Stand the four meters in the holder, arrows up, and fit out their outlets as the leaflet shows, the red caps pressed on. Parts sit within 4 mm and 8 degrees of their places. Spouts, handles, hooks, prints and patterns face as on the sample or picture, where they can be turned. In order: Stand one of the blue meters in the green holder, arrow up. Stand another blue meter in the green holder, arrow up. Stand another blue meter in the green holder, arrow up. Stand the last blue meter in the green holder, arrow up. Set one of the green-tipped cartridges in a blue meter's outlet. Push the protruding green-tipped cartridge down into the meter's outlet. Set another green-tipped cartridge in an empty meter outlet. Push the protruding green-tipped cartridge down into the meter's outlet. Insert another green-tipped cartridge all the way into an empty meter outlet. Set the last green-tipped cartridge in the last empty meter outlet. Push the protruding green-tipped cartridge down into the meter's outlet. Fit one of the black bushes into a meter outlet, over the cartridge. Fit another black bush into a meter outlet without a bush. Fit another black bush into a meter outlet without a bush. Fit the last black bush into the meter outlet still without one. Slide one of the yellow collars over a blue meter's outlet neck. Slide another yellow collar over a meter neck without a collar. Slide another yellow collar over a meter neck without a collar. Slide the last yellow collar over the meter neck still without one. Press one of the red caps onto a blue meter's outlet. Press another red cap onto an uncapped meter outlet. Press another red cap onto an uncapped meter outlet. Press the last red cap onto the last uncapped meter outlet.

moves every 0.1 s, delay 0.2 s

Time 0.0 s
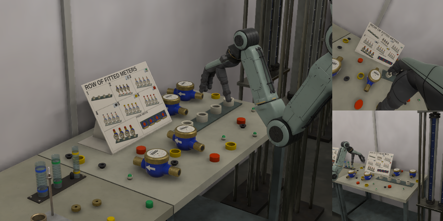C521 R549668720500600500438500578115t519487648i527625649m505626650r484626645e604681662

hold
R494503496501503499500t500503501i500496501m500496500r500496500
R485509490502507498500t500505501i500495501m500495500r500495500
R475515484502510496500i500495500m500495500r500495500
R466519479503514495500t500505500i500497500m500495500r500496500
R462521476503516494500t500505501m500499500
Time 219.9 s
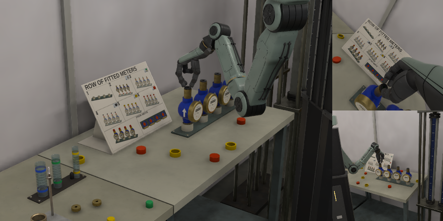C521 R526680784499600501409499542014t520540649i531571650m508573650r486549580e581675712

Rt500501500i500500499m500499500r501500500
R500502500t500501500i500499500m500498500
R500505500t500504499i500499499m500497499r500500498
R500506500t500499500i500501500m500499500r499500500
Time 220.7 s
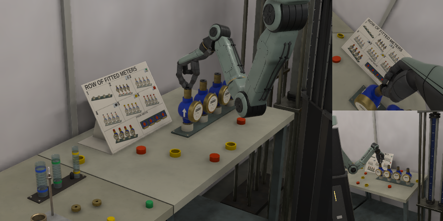C521 R526681784499600502409498542006t520543648i531569649m508567649r486549579e582675711

R500508500
Rt500498500m500505502
hold
R500507500m500505503
R500503500t500497501m501506504
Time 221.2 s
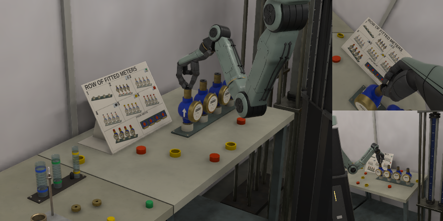C521 R526682784499600502409498542006t519544648i531569650m508568648r486549579e582675711

R500498500
R500494500m501506503
R498489498t500498500i500502500m500507502
R490486492t500496500i500506501m500504499
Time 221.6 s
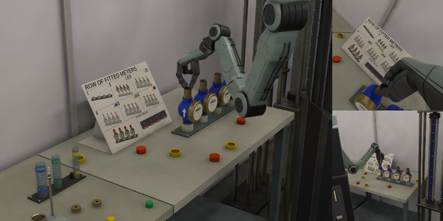C521 R526681784499600502409499542010t519541649i531569650m509572651r486549579e582675711

R479488484t500493499i500509500m500505498
R468498475t500491500i500510500m500506498
R460507470500501500500t500489500i500510500m500509499
R458511468t500489500i500511500m500510500
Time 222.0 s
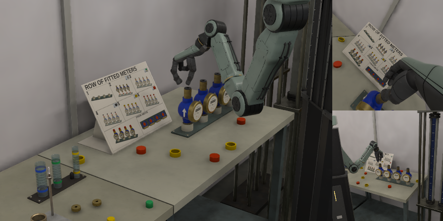C521 R520676779499600501410498543023t519536649i531577650m509578650r486549579e579674712

R458511468t500489500i500511500m500511500
R459511468500500500500t500491500i500509500m500509500
R459511469
R458511469
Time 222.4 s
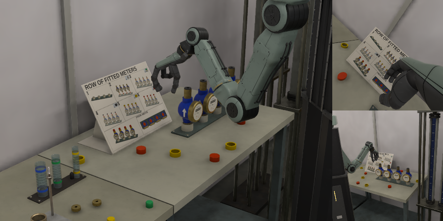C521 R501681765500600501410499543049t519522649i531591650m509591650r486549579e573676704

R458511468
R459511468
R459511468500501501500
R458511468
